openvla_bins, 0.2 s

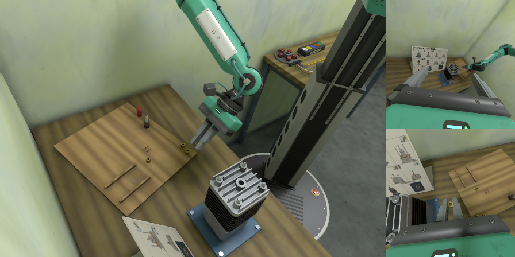R 13 39 727, -60 75 29, -56 -65 52, 11. L 509 63 337, -97 10 24, 2 -89 45, 110. Camera 754, 11 -68 -72

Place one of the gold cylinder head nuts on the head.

146 134 97 130 119 120 18 128 128 128 128 128 128 255
